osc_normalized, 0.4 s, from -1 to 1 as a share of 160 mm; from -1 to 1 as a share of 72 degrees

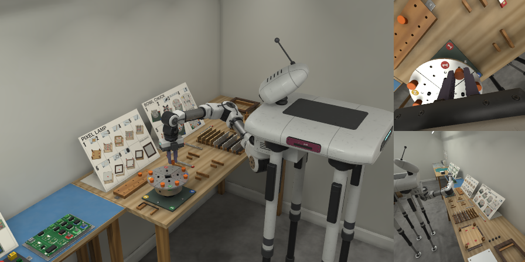R 643 158 1010, 0 -1 -100, -50 -86 1, 19. Base. Camera -488 1559 2063, 51 -73 -45, -82 -57 -2

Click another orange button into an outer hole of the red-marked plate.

[-0.003, 0.001, -0.073, 0.000, 0.000, 0.000, 1.00, 0.000, 0.000, 0.000]
